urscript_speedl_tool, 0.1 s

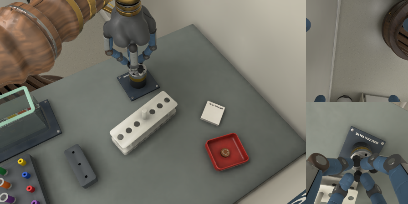R -50 555 471, -1 100 1, 99 1 17, 23, tips 0 -22 179, 21 0 179, 0 21 178, -21 0 178. L -165 578 964, 0 100 0, -6 0 -100, 195, tips 0 110 179, 110 0 179, 0 -110 179, -110 0 179. Base. Camera 688, 2 86 50, 100 -2 0

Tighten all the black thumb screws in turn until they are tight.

speedl(in_tool([-0.013, 0.012, -0.003, -0.03, -0.02, -1.76]), a=5) # right
rq_move(224) # right
set_thumb([0.000, 0.000, 0.000]) # right
set_index([0.000, 0.000, 0.000]) # right
set_middle([0.000, 0.000, 0.000]) # right
set_ring([0.000, 0.000, 0.000]) # right
speedl(in_tool([0.000, 0.000, 0.000, 0.00, 0.00, 0.00]), a=5) # left
rq_move(0) # left
set_thumb([0.000, 0.000, 0.000]) # left
set_index([0.000, 0.000, 0.000]) # left
set_middle([0.000, 0.000, 0.000]) # left
set_ring([0.000, 0.000, 0.000]) # left
set_base([0.000, 0.000, 0.00])
